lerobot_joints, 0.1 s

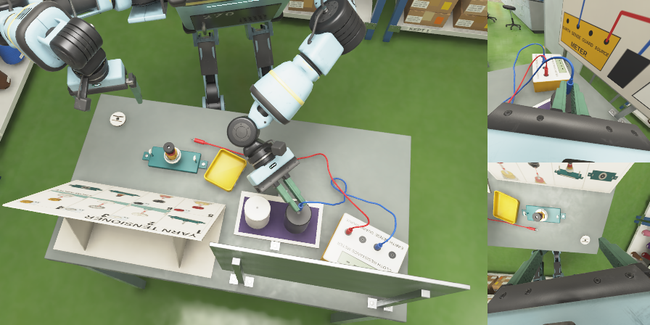R joints 152 60 -90 106 -66 112 -130, 437 -327 249, 0 0 -100, 0 -100 0, 110. L joints 142 -5 -126 70 -125 82 -67, 717 59 148, 81 47 -35, 50 -87 -2, 11. Torso joints 352. Camera 978 -78 1080, -38 3 -92, 15 99 -3
{"right_j1.pos": 152.1, "right_j2.pos": 60.3, "right_j3.pos": -89.6, "right_j4.pos": 106.0, "right_j5.pos": -66.4, "right_j6.pos": 111.6, "right_j7.pos": -129.7, "right_grip.pos": 100, "left_j1.pos": 142.0, "left_j2.pos": -5.4, "left_j3.pos": -126.4, "left_j4.pos": 70.5, "left_j5.pos": -125.1, "left_j6.pos": 82.0, "left_j7.pos": -67.0, "left_grip.pos": 10, "t1.pos": 352.3}

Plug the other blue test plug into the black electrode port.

{"right_j1.pos": 152.1, "right_j2.pos": 60.3, "right_j3.pos": -89.6, "right_j4.pos": 106.0, "right_j5.pos": -66.3, "right_j6.pos": 111.6, "right_j7.pos": -129.6, "right_grip.pos": 100, "left_j1.pos": 142.1, "left_j2.pos": -5.3, "left_j3.pos": -126.3, "left_j4.pos": 70.7, "left_j5.pos": -125.1, "left_j6.pos": 82.1, "left_j7.pos": -66.9, "left_grip.pos": 0, "t1.pos": 352.3}
